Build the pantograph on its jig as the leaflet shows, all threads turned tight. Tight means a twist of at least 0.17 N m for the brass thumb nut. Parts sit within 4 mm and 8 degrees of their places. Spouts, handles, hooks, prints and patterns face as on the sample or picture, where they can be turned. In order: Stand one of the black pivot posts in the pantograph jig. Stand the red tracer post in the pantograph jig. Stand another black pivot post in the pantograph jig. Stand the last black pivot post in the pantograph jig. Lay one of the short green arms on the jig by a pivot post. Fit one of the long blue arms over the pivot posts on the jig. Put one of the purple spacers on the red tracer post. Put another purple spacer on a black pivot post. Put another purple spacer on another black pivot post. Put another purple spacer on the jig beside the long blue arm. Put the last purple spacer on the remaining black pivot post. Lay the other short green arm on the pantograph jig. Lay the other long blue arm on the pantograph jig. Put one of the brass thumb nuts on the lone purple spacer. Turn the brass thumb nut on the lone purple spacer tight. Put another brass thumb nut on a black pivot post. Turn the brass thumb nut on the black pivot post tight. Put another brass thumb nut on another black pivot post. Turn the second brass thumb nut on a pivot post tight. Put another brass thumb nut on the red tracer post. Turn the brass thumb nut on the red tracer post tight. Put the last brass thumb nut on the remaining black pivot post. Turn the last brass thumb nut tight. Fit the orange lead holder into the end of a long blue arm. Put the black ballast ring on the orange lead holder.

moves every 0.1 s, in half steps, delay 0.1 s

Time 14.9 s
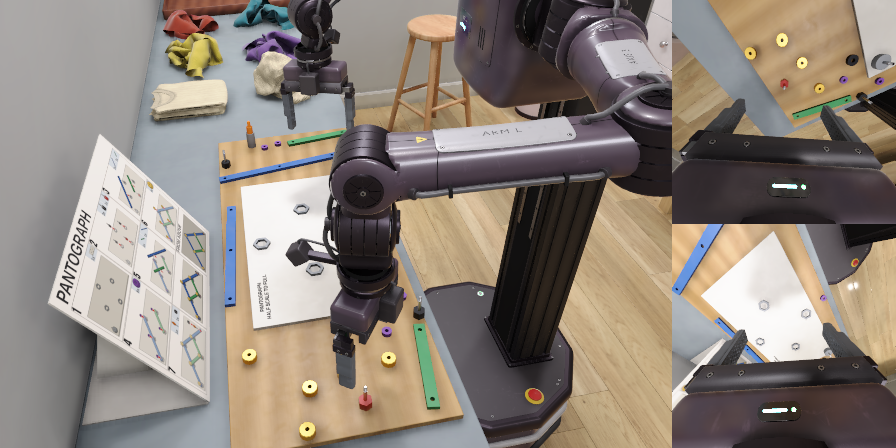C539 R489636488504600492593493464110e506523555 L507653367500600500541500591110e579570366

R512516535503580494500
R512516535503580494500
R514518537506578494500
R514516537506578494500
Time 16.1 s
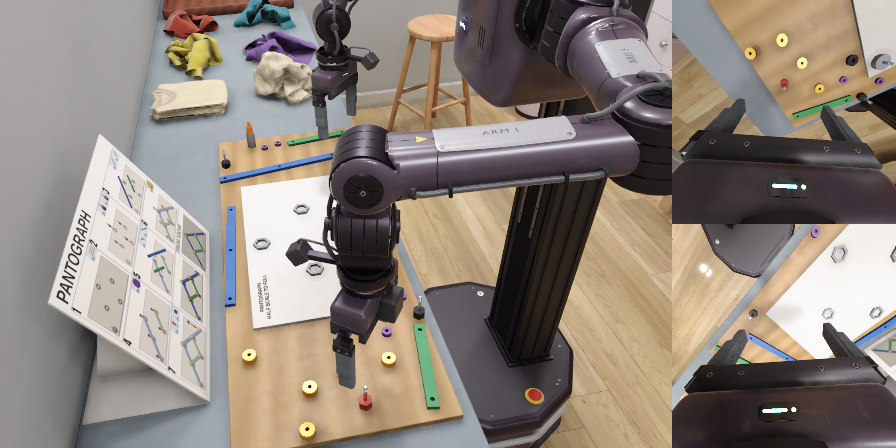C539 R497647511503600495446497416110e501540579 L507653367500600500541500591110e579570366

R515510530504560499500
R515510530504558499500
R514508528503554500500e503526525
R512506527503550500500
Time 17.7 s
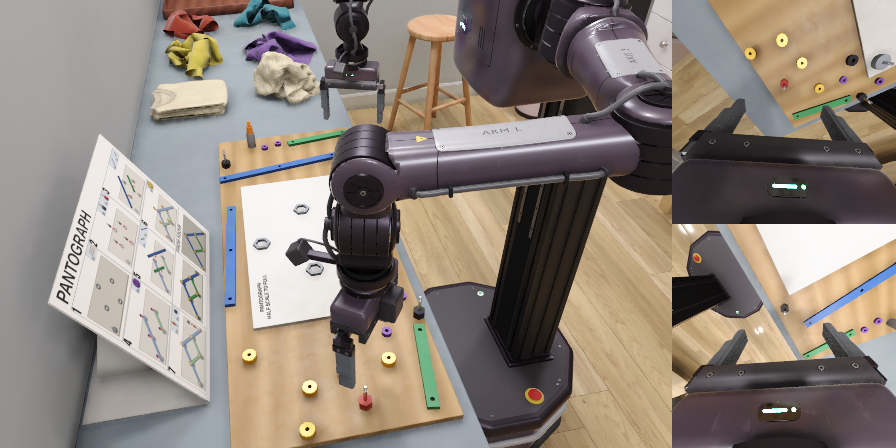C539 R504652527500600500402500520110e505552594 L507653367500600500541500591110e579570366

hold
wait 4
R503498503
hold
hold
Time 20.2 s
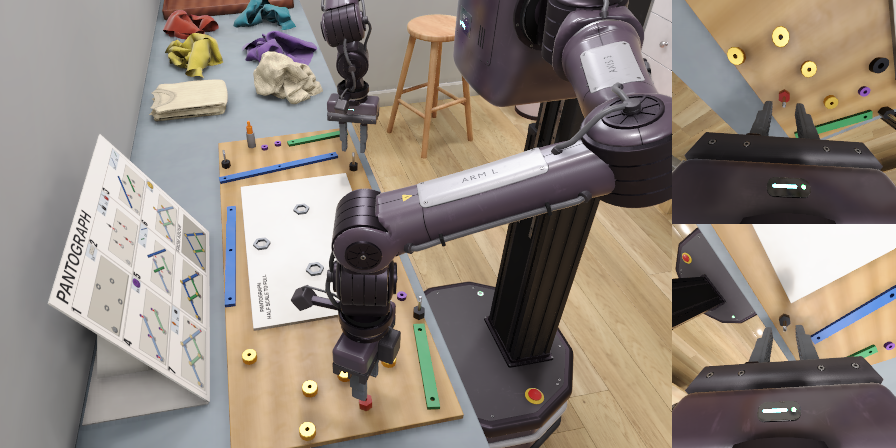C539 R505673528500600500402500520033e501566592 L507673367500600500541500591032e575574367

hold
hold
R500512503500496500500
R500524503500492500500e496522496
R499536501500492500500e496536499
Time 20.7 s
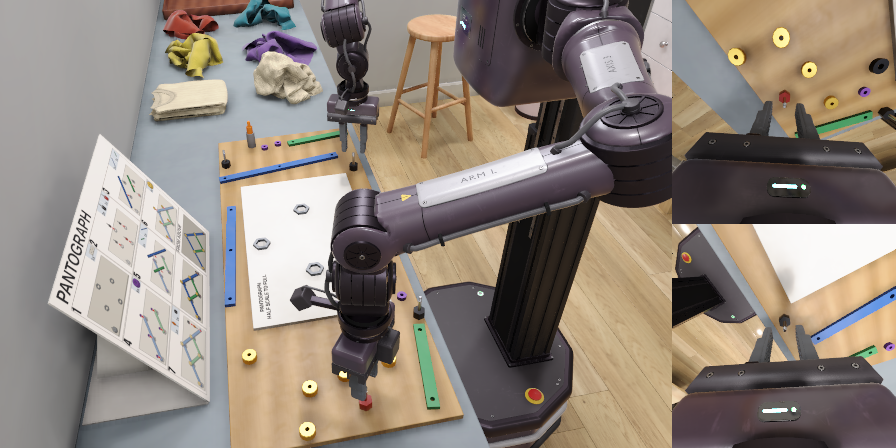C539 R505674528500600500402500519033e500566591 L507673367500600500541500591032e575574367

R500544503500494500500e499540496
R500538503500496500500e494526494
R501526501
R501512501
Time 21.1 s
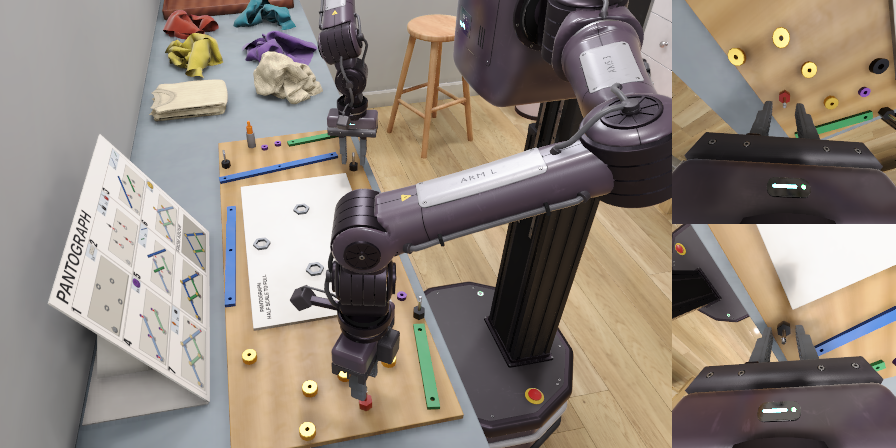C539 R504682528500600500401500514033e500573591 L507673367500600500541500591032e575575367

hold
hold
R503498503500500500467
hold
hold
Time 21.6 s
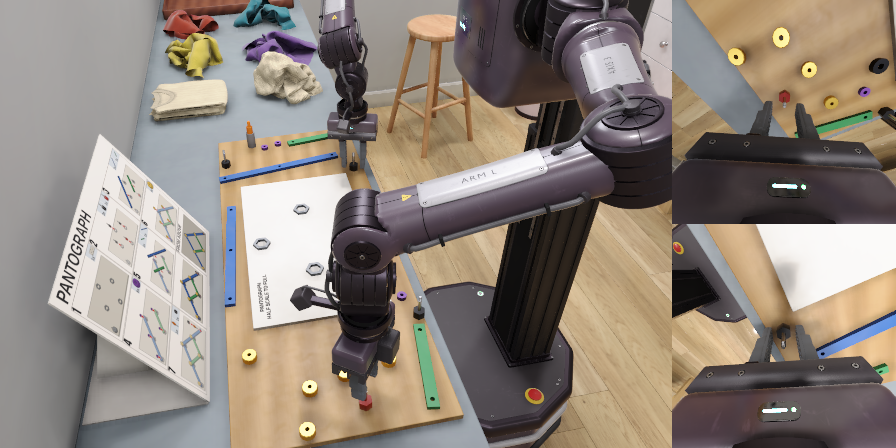C539 R504684528500600500401500514033e499574590 L507673367500600500541500591032e575575367

hold
R501500501
hold
hold
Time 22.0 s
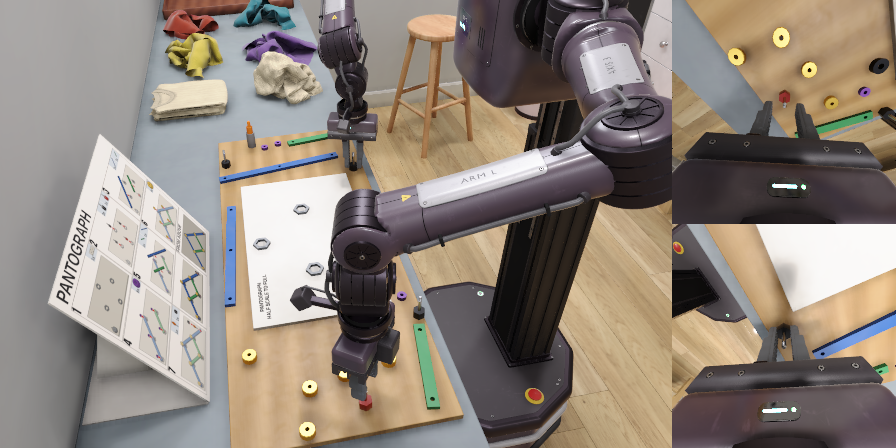C539 R504684528500600500401500514018e499574590 L507673367500600500541500591032e575575367

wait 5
R500484500
R497468494
R483458474500502500500
R467458452500506500500
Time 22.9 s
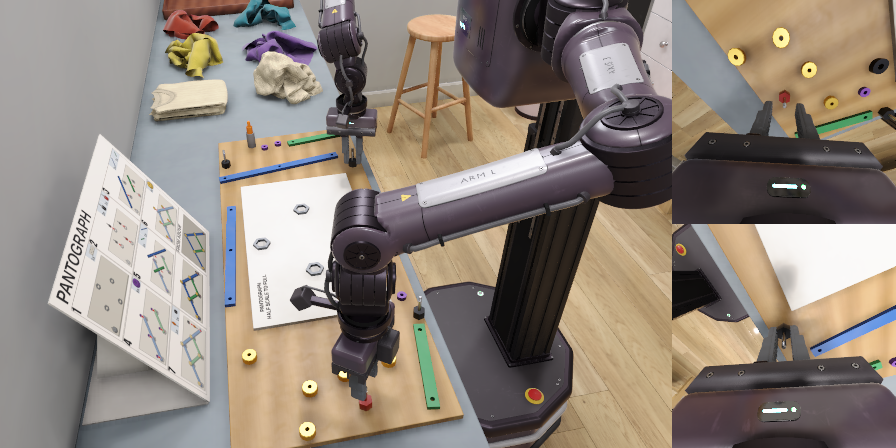C539 R503679527500600500401500514018e500573590 L507673367500600500541500591032e575575367

R454472436500508500500
R449486427500510500500e468494428
R447494423499510501500e471498425
R447498423499510501500e475504426
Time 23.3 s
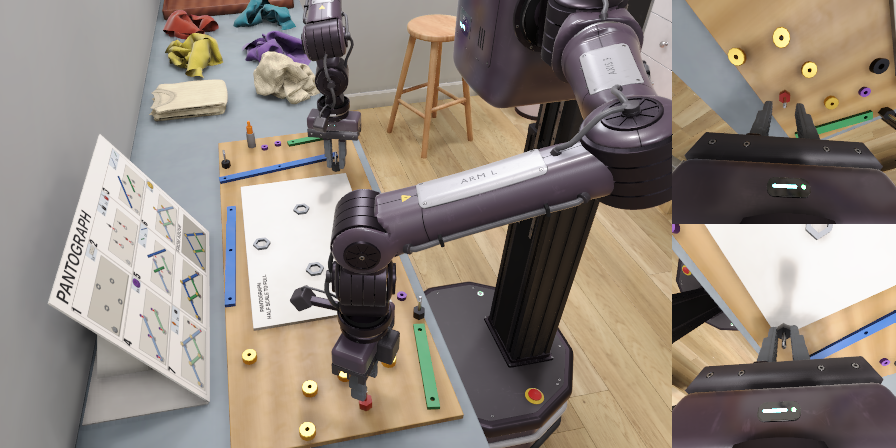C539 R493674512500600501402500521018e494570579 L507673367500600500541500591032e575575367

R449500424499512501500e481508423
R449502424499512501500e485512422
R451508430500510500500e490514421
R457512439500508500500
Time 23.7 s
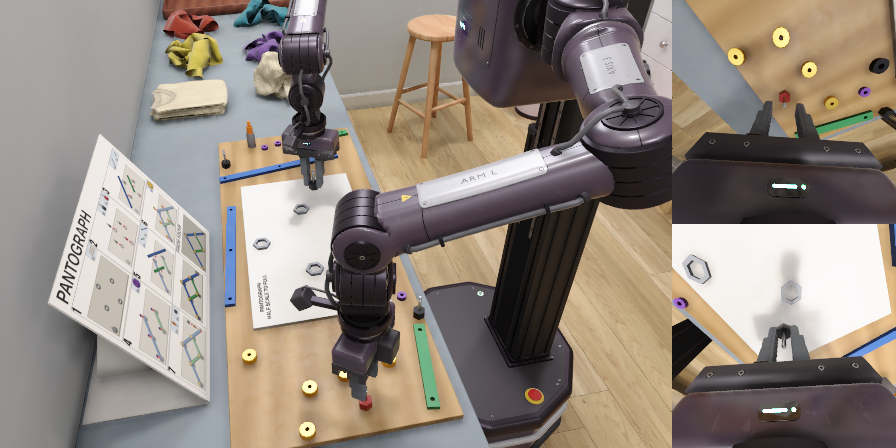C539 R481675494500600500404500529018e489571562 L507673367500600500541500591032e575575367

R472518460499506501500
R489524483
R496516499
hold
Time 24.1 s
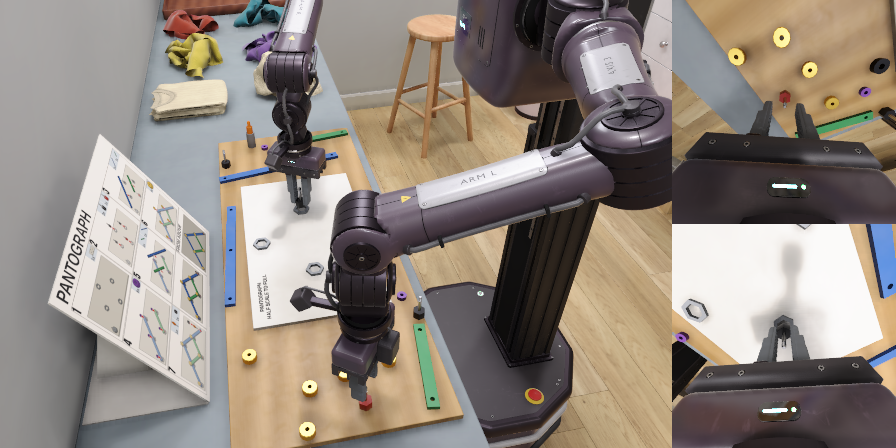C539 R475679486500600500405500532018e489575551 L507673367500600500541500591032e575574367

hold
hold
hold
hold
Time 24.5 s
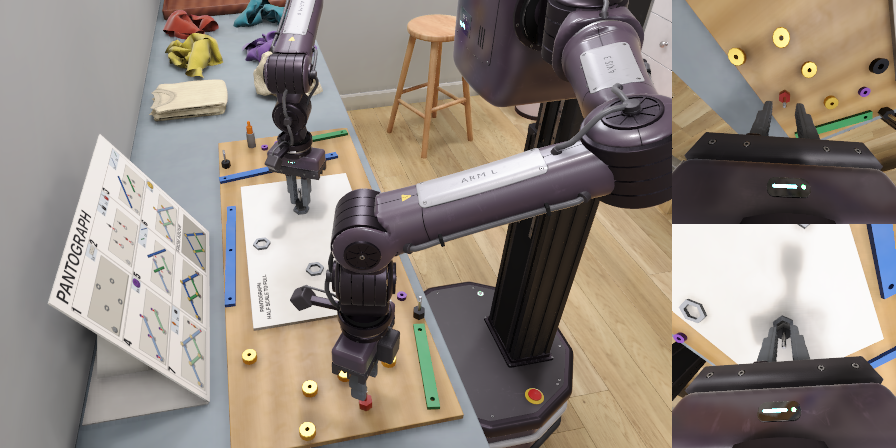C539 R475680487500600500405500532018e489575551 L507673367500600500541500591032e575574367

R501500501
R503502500
R503506500
R501508501
R501508501
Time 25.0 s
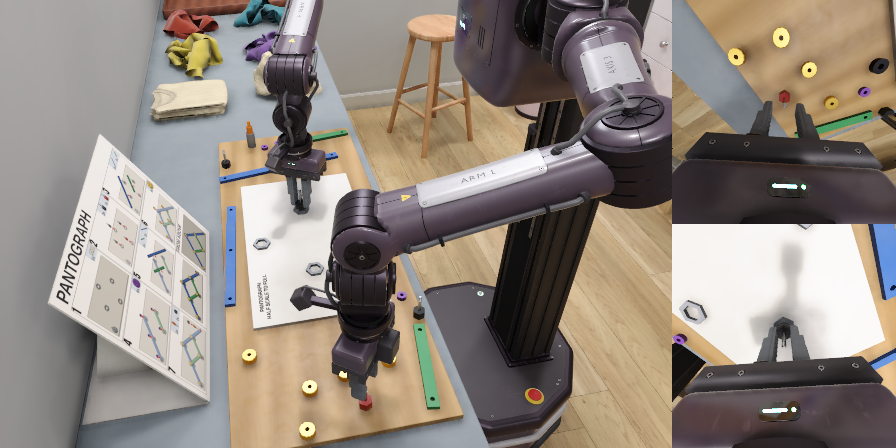C539 R475680486500600500405500532018e489576550 L507673367500600500541500591032e575574367

R501508501
R503506503
hold
hold
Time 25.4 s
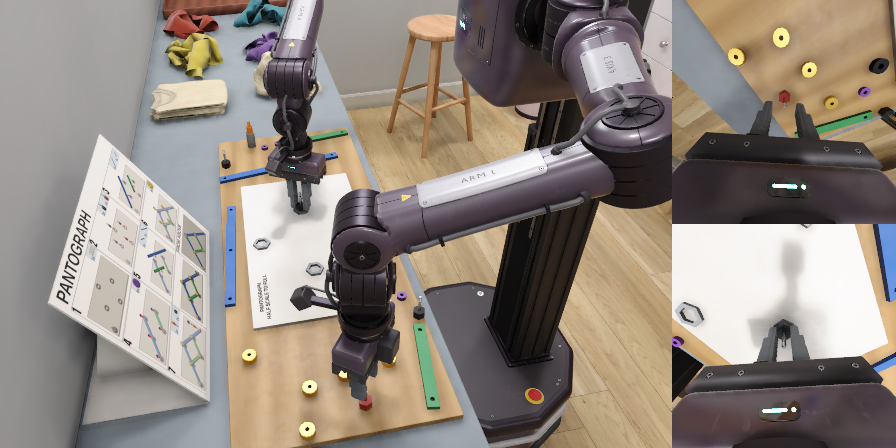C539 R475682486500600500405500532018e489577550 L507673367500600500541500591032e575574367

L501510504500498500500
L501524504501494501500
L503538503500494500500
L503544503500494500500
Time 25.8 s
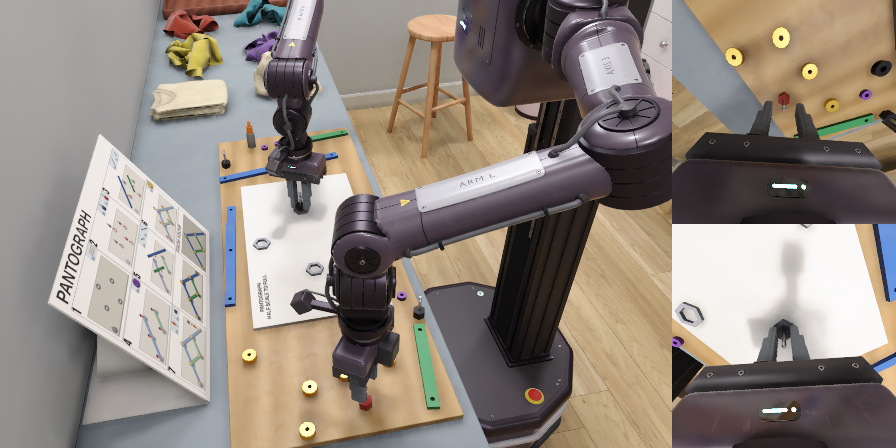C539 R475682486500600500405500532018e489577550 L507676367500600500539500592032e574575367

L503536503
L501524501
L501510501
L503502503
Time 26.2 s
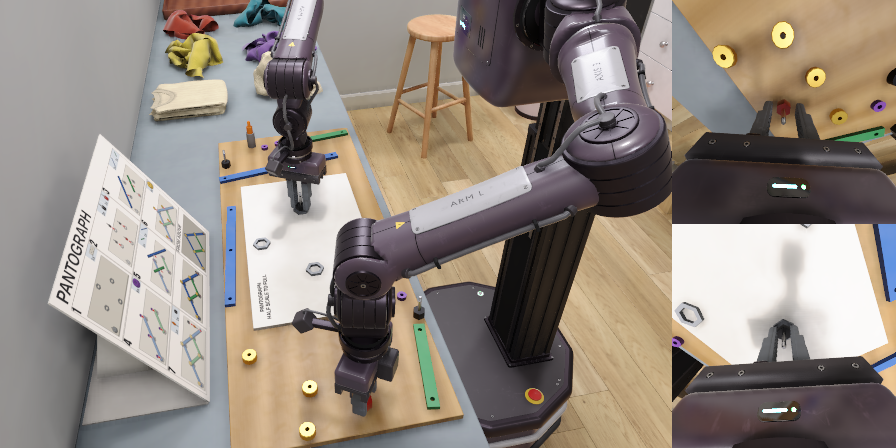C539 R475682486500600500405500532018e489577550 L507684367500600500537500593032e572578368

hold
R503502503500500500515 L501498501500500500467
hold
hold
hold
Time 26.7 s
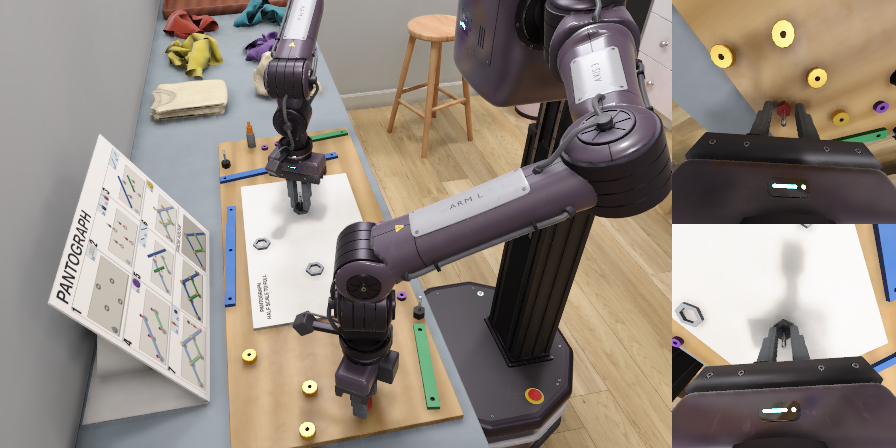C539 R475682486500600500405500532018e489577550 L507685367500600500537500593032e571578368

hold
hold
hold
hold
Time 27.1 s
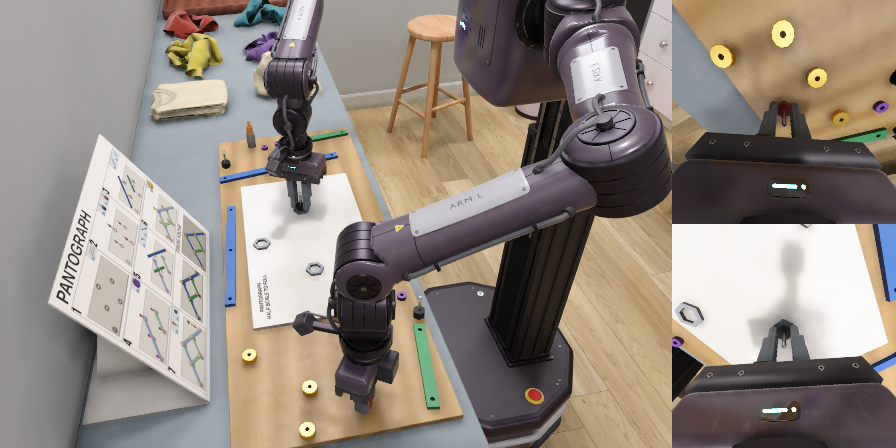C539 R475682486500600500405500532022e489577550 L507685367500600500537500593017e571578368

hold
hold
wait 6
R500478503 L501478504
R499454504 L500456511
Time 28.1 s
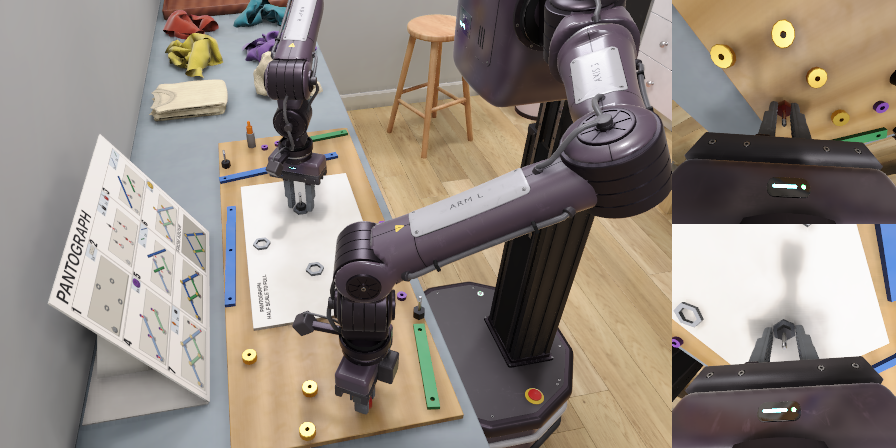C539 R476682486500600500405500532033e489577550 L507685367500600500537500593017e571578368

R493430513 L501444535500504500500
R481418524500502500500e500452525 L499444565500508500500
R461424541500508500500e502454531 L499460588499510499500
R444444557500512500500e505468540 L497478600500514500500e472494505
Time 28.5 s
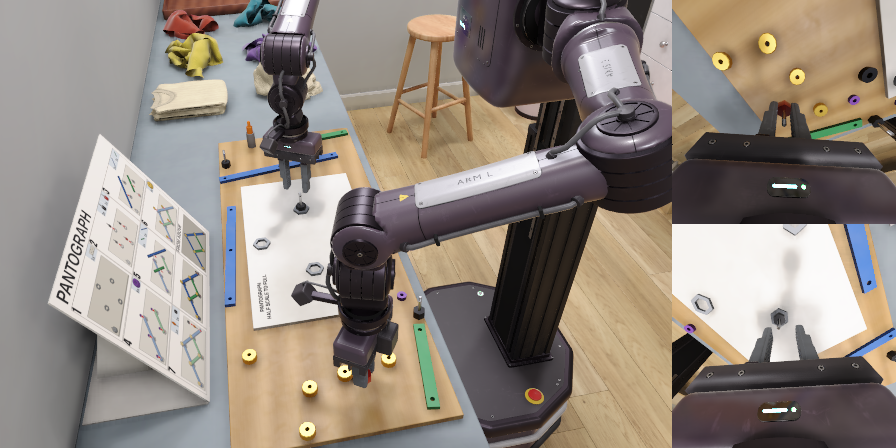C539 R472666489500600500406500534033e489567557 L507673377500600500540500592017e574575367

R430470568500516500500e505484540 L496492605500516500500
R426490573500516500500e505494534 L495498606500514500500
R426498576500516500500e504500524 L499500607501514499500
R427498574500516500500 L500498606500514500500
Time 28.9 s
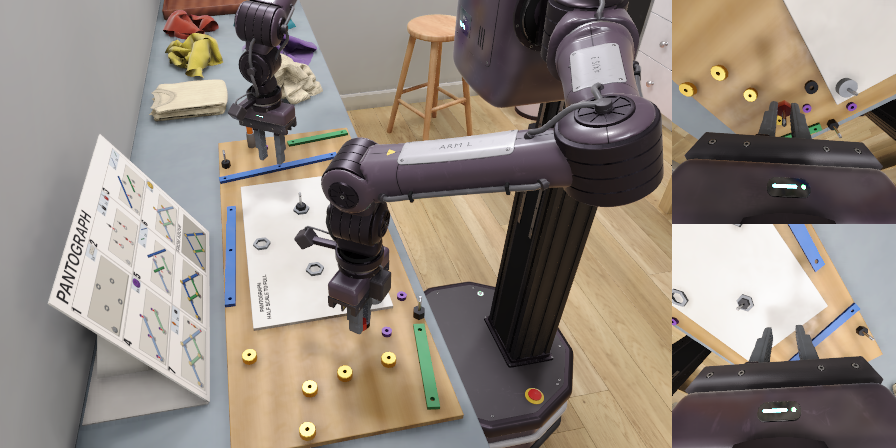C539 R458661503500600500410500543033e490564564 L505672397500600500549500587017e568575368

R427498574500516500500 L499498605500514500500
R426500576500516500500 L497500606500514500500
R427504574500516500500 L497498606500516500500
R428512573501516501500 L497498606501516501500e425508543
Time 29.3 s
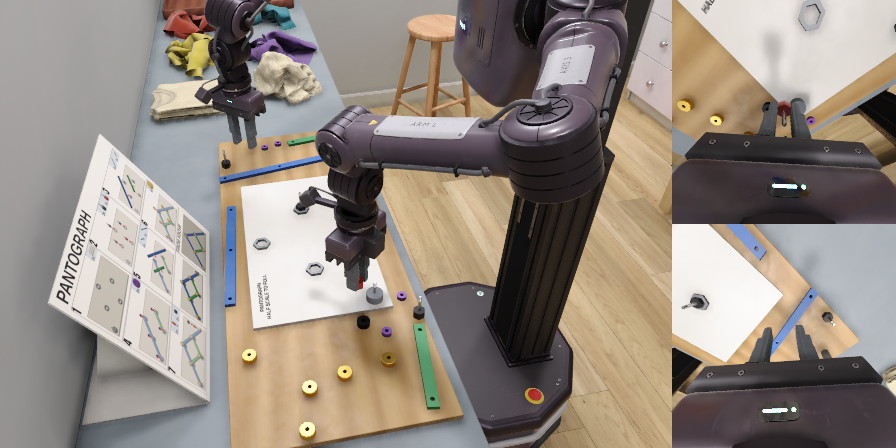C539 R441661519501600500416501554033e491565568 L505672420500600500558500581017e555577373

R436530563501514501500 L497498606503514500500e420494550
R450546549500510503500 L497498606501514499500e417490558
R473548529500506503500 L497500606500514500500e420496567
R493538513 L497504603500514500500e421490580
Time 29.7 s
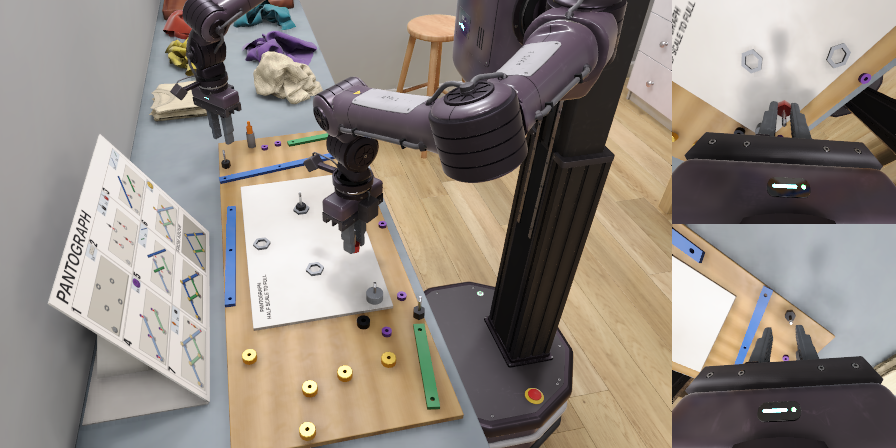C539 R426669533500600500422500563033e490572563 L504672447501600500568499573017e533577388

R503520503 L500514595500514500500e431496581
R503504500500500500500 L500526583501512501500
L501534552501506501500
L503534520
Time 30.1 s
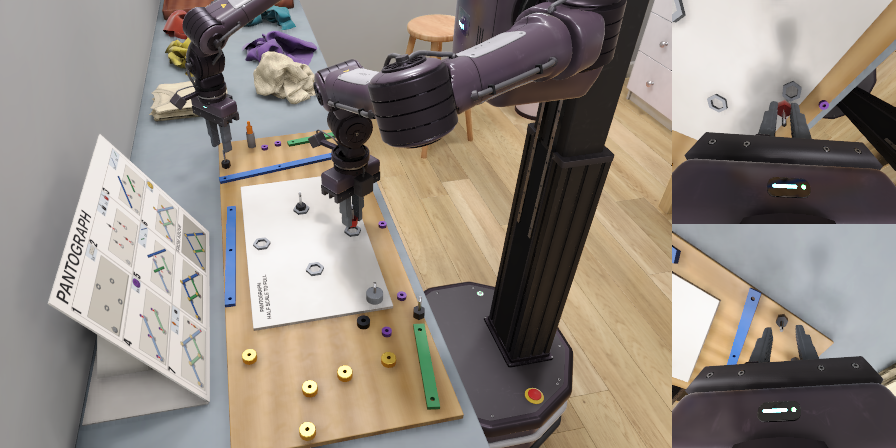C539 R425673534500600500423500563033e489574561 L503675465500600500575500567017e523577400

R506498497 L503520503
hold
hold
hold
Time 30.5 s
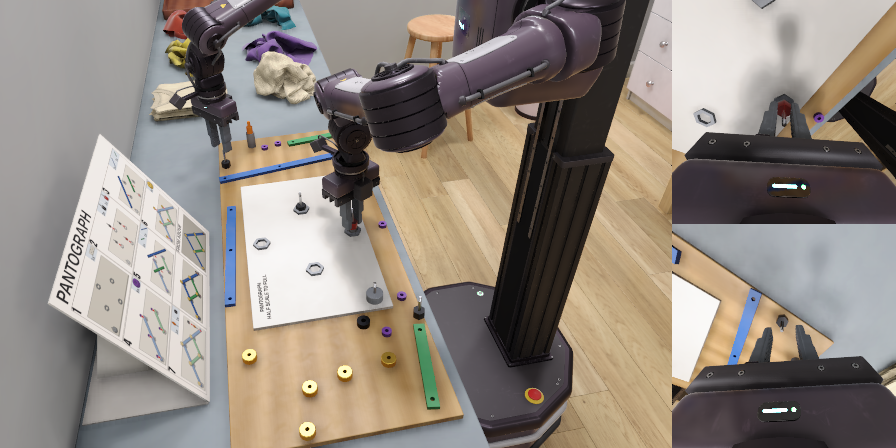C539 R425673534500600500422500563033e489574561 L503680468500600500575500566017e521580403

hold
hold
R506498497
L503500497
hold
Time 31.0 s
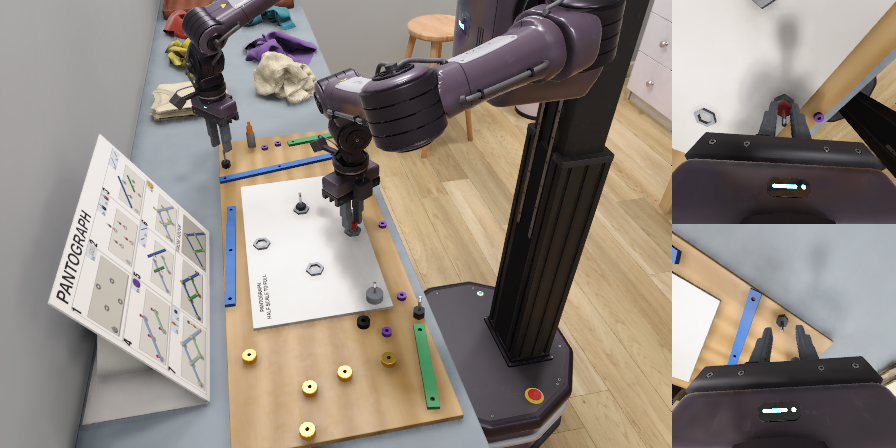C539 R425673534500600500422500563033e489574561 L503680468500600500575500566017e521580403

hold
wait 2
L503502497
L503506497
L504508499
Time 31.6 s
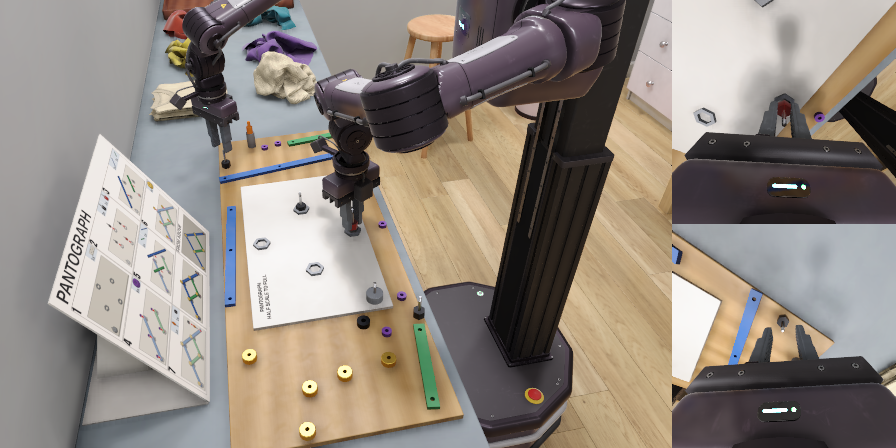C539 R426673534500600500422500563033e489574561 L503680467500600500575500566017e522581403

L503510500
L503510500
hold
hold
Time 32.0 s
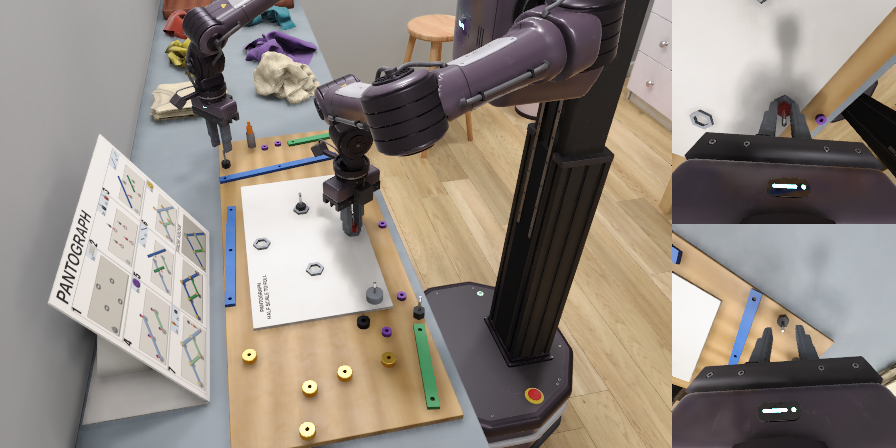C539 R426673534500600500423500563033e489574561 L503682467500600500575500566017e522582403

L501500499
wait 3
L499498499
L500500497
L503500497
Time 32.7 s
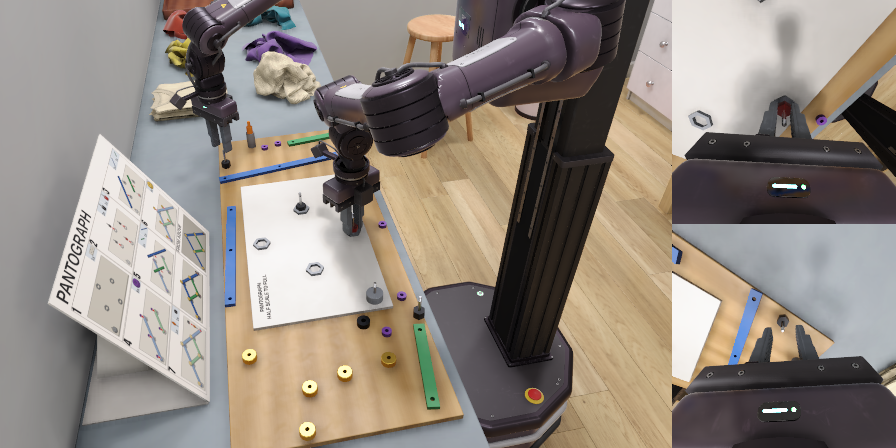C539 R426673534500600500423500563033e489574561 L503683467500600500575500566017e522582403

L506500497
L507500499
L506500500
L503500503
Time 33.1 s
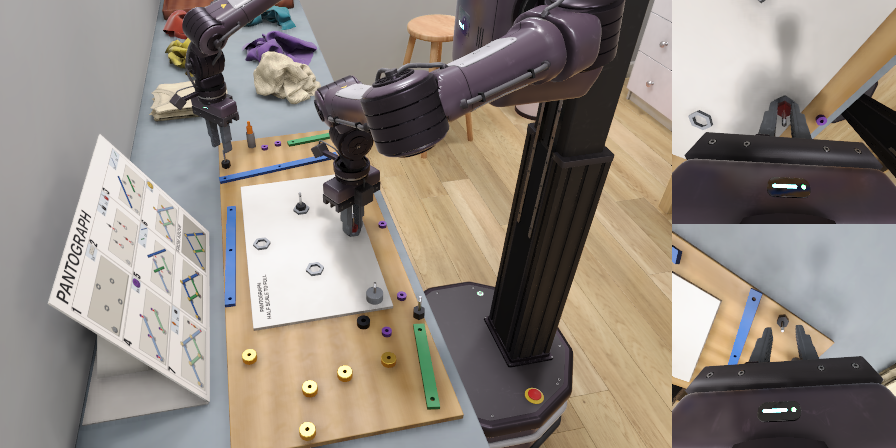C539 R425673534500600500423500563033e489574561 L503683467500600500575500566017e522582403

L501500501
L499500499
L500502497
L501502499
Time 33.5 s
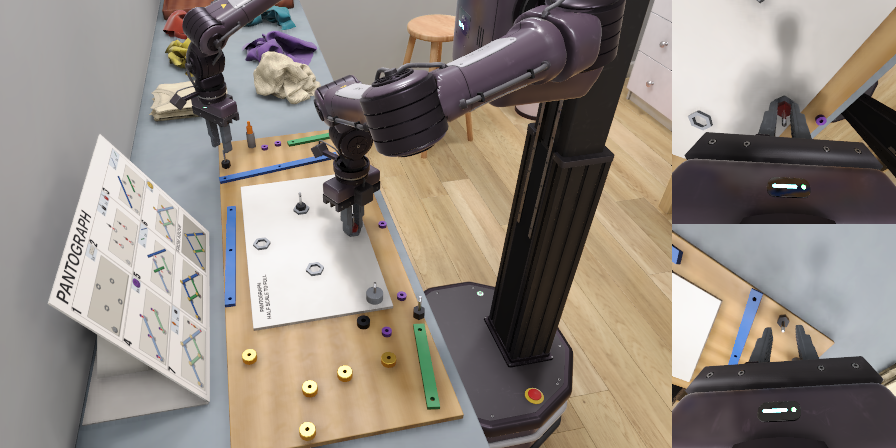C539 R426673534500600500422500563033e489574561 L503683467500600500575500566017e522582403

R504498499
hold
hold
hold
R504504499500516500500
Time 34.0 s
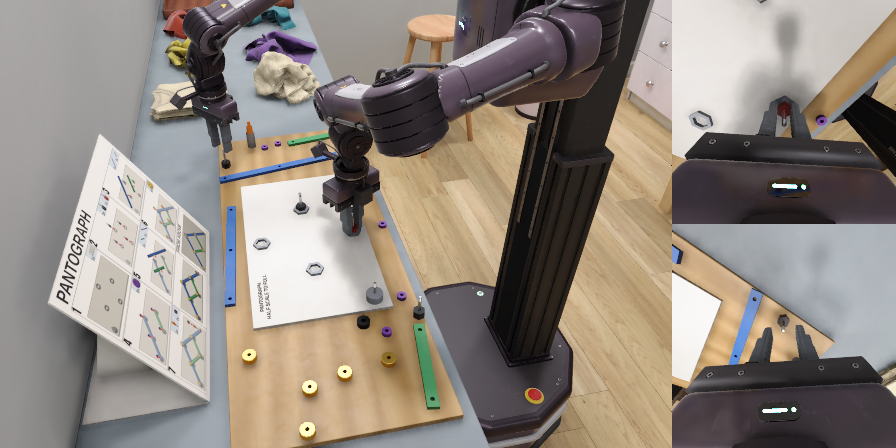C539 R426673534500600500422500563033e489574561 L503683467500600500575500566017e522582403

R506510500500530500500
R506512500500536500500
R506512500500536500500
R504512499501536501500
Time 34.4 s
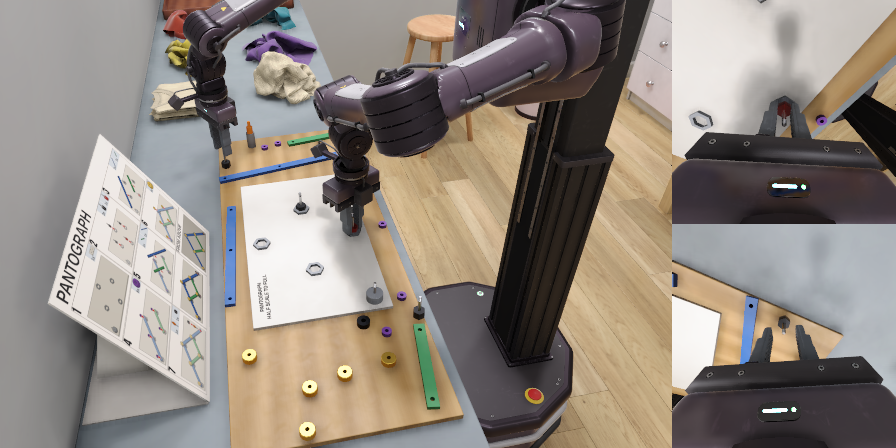C539 R426675534500600500438500579033e490577561 L503683467500600500575500566017e522582403

R504512499501536501500
R504518499500532500500
R504524499500526500500
R506528497500514500500
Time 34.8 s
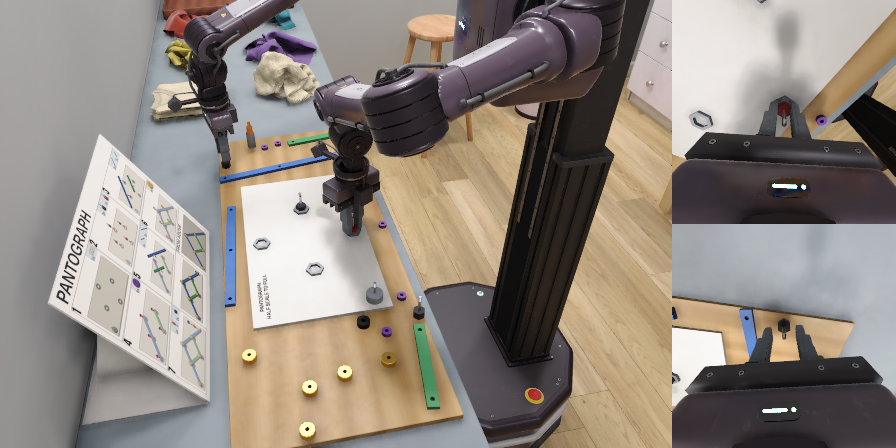C539 R426679533500600500460500592033e490580560 L503683467500600500575500566017e522582403

R506526500
R504516501
hold
hold
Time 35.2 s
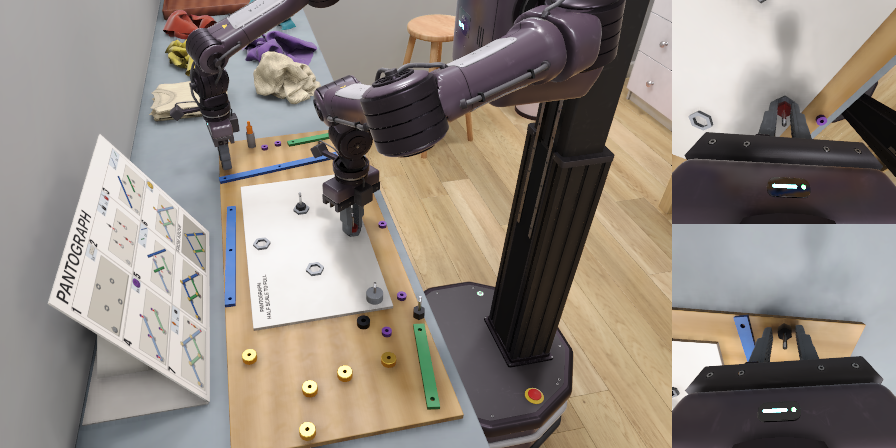C539 R426684533500600500464500593033e490584558 L503683467500600500575500566017e522582403

R506498500500500500467 L504502499500500500515
hold
hold
hold
hold
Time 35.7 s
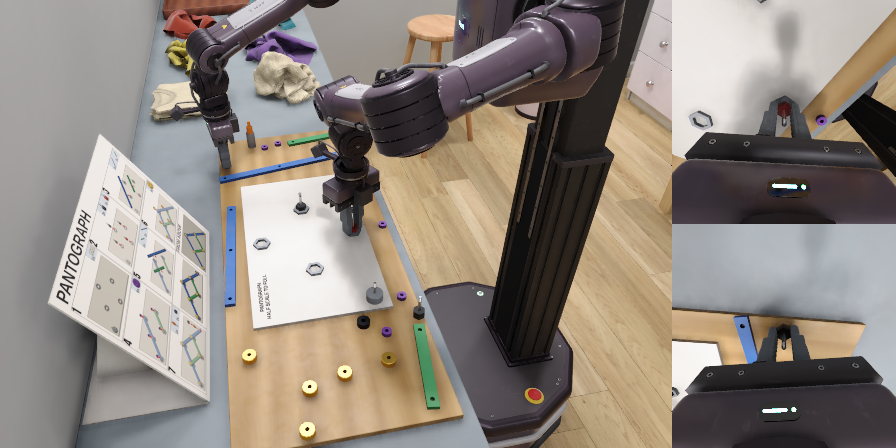C539 R426684533500600500464500593018e490584558 L503683467500600500575500566023e522582403

hold
R503496500 L500498500
hold
hold
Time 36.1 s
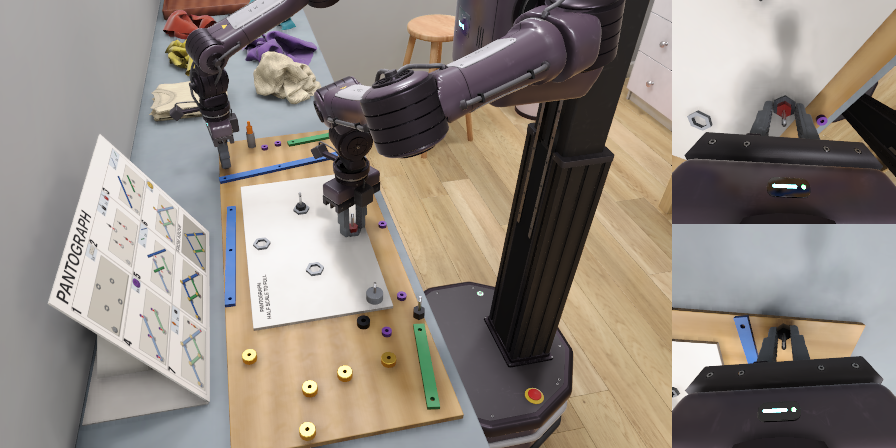C539 R426684533500600500464500593018e490584558 L503683467500600500575500566032e522582403

R506498500
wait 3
R506478497 L503482500
R510460490e499472507 L506460494
R522454462500502500500 L514442478500502500500
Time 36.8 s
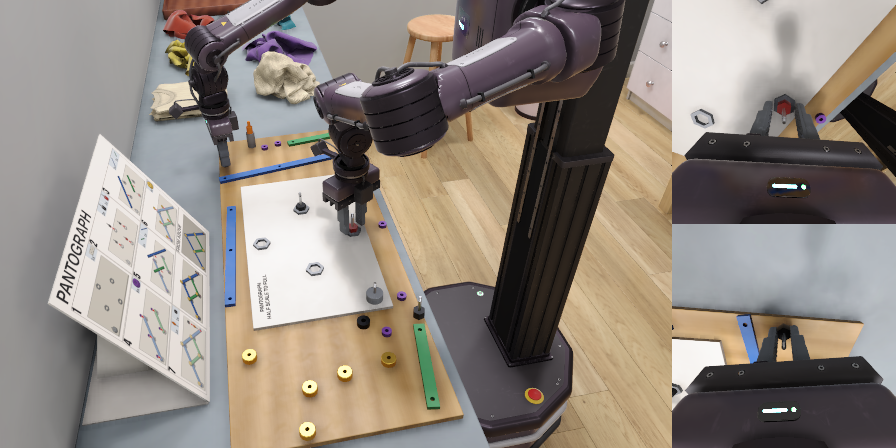C539 R426681533500600500464500593018e490583558 L503680467500600500575500566032e522582403

R535458433500506500500 L525436456500504500500e526454455
R542472411500506500500 L535452433500506500500
R542486403500506500500 L542472417500508500500
R542496400500506500500 L546490410500510500500
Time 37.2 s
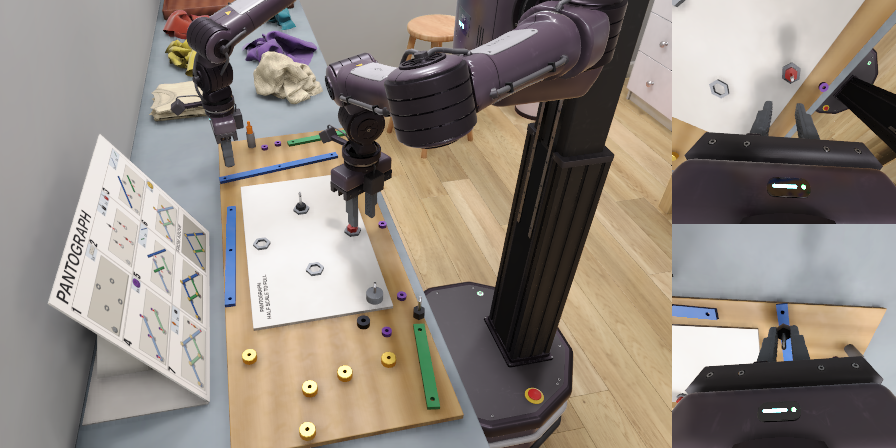C539 R433674517500600500467500595018e489578559 L509669456500600500577500563032e528573393

R544498402500506500500 L548498409500510500500
R544500404500506500500 L548500411500510500500
R544500404500506500500e508506431 L548498411499510499500
R544498404500506500500e511504425 L548498411499510499500
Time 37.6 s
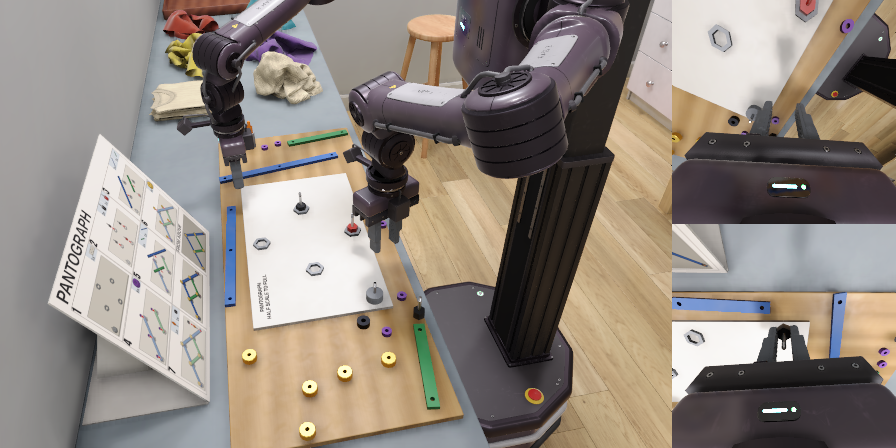C539 R442674495500600500472500596018e489580548 L519668436500600501582500557032e547572376

R542496406499506501500e511506422 L546502413500510500500
R542498406499506501500 L545506417499508501500
R541500407500506500500 L539510425497508500500
R539506411499506499500 L529518449499506499500
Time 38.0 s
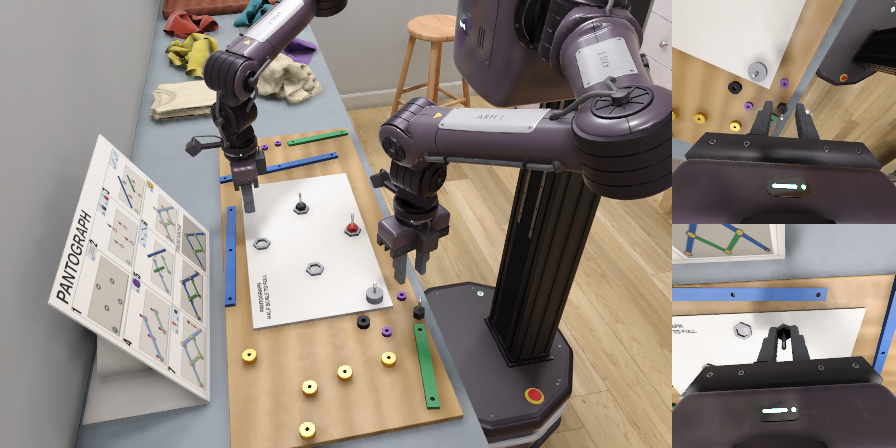C539 R451674473500600500477500597018e492581532 L529669416500600500586500551032e573572367

R536512420499506501500 L516520473
R525520448499504501500 L506512492
R513524479
R504516496
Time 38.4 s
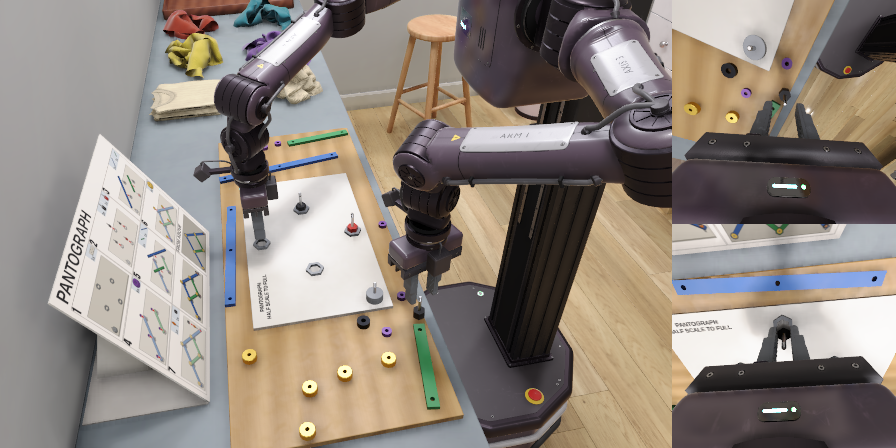C539 R457678458500600500480500598018e500585514 L532673410500600500587500550032e582573366

R504504501 L501498504
hold
hold
hold
hold
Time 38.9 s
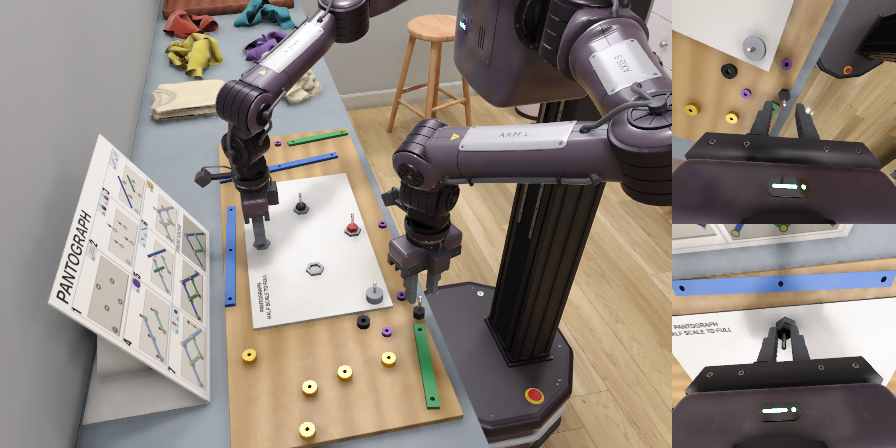C539 R457680457500600500480500598018e502586512 L532673411500600500587500550032e582573366

R504498507
R504498510 L501498504
hold
hold
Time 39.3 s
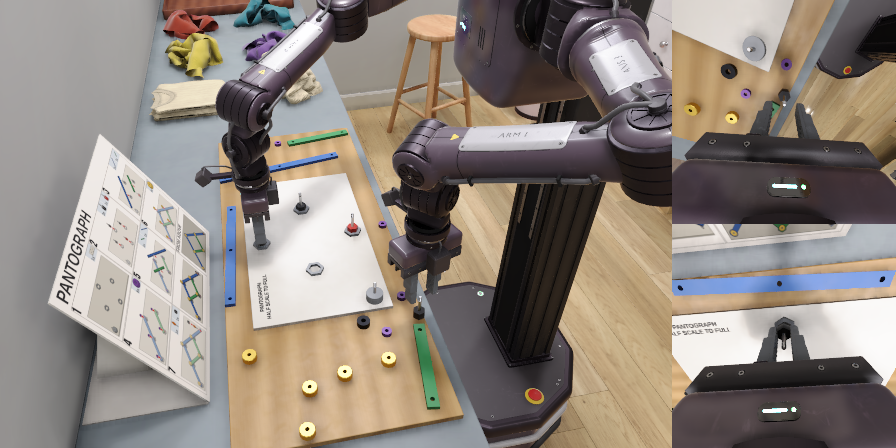C539 R457680458500600500480500598018e501586513 L532673411500600500587500550032e582573366

hold
hold
R506500506
R506502506
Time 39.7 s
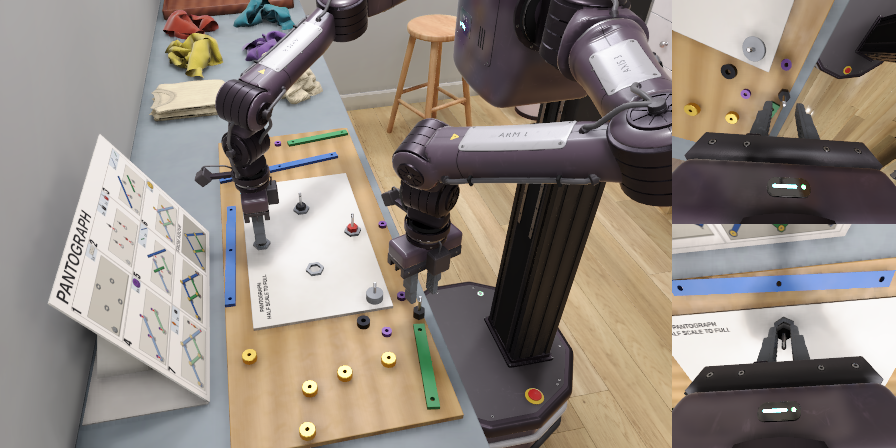C539 R457680458500600500480500598018e501586513 L532673411500600500587500550032e582573366

R506506506
R506508506
R504508504
R504506504
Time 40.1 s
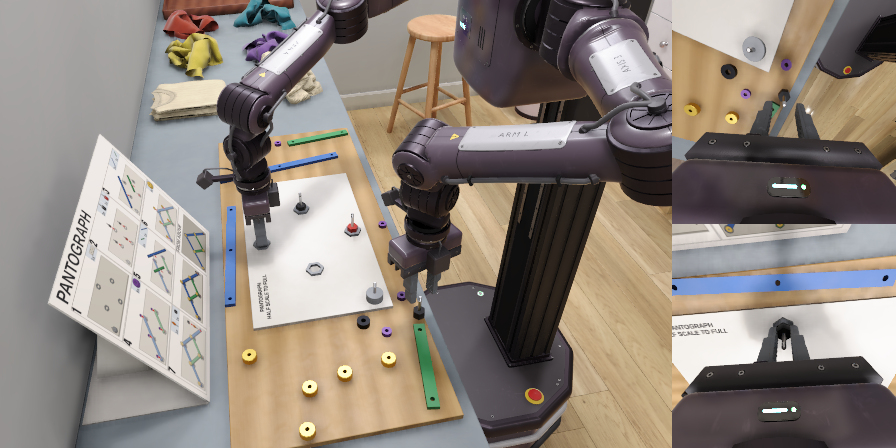C539 R457681458500600500480500598018e501587513 L532673411500600500587500550032e582573366

R504504504
hold
hold
L500504503500486500500
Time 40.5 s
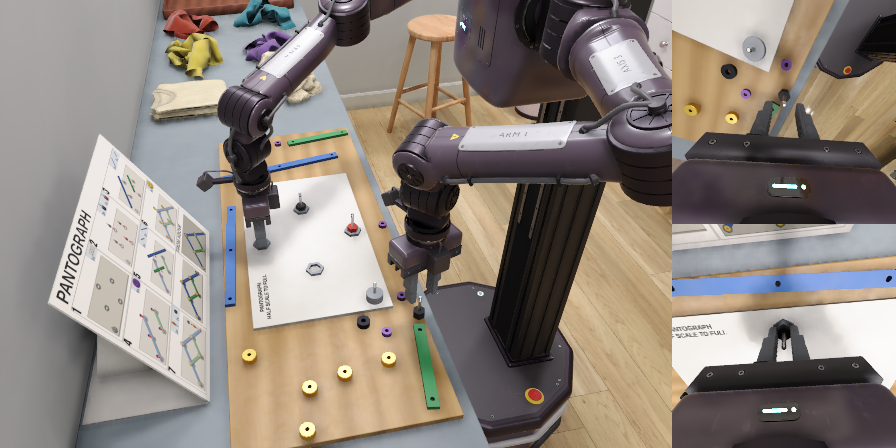C539 R457682458500600500480500598018e502588512 L532673411500600500587500550032e582573366

L501512504500472500500
L501514504500468500500
L501512501499468501500
L501512501499468501500
